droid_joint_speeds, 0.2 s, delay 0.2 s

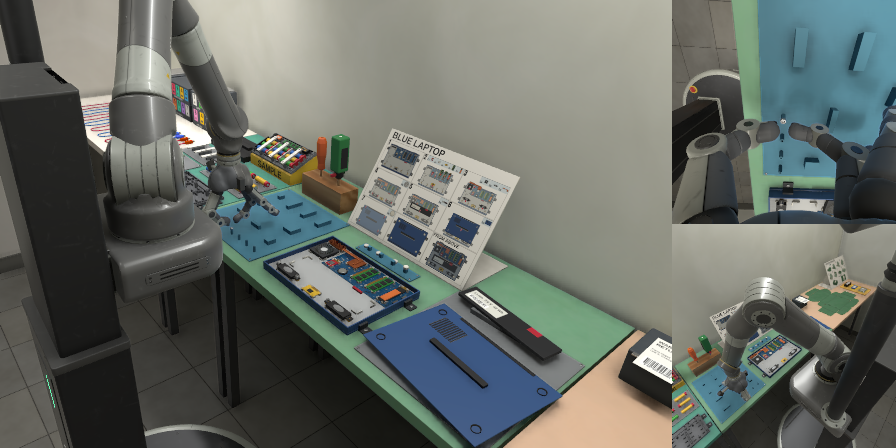R joints -65 37 -24 123 27 30 5, 374 305 36, 0 0 -100, 100 4 0, 10, tips 0 -18 158, 30 124 157, 0 16 160, -30 122 159. Torso joints 784. Base. Camera -224 -868 737, 56 68 -47, 79 -61 5

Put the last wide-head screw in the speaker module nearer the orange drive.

[-0.01, 0.02, -0.01, -0.01, -0.01, 0.01, 0.01, 0.93, 0.000, 0.000, 0.000, 0.000, 0.000, 0.000, 0.000, 0.000, 0.000, 0.000, 0.000, 0.000, 0.000, 0.000, 0.000, 0.00]
